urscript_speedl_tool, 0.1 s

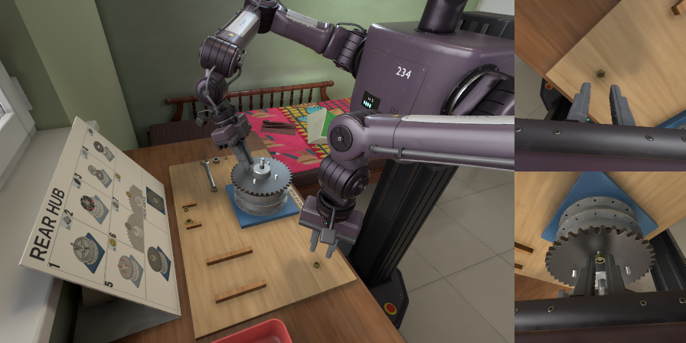R -17 415 572, 41 89 -18, 42 -1 91, 12. L 153 479 346, 0 100 0, -90 0 44, 24. Base. Camera 552, 1 61 79, 100 -2 0

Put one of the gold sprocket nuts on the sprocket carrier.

speedl(in_tool([0.000, 0.000, 0.000, 0.00, 0.00, 0.00]), a=5) # right
rq_move(192) # right
speedl(in_tool([0.000, 0.000, 0.000, 0.00, 0.00, 0.00]), a=5) # left
rq_move(199) # left
set_base([0.000, 0.000, 0.00])
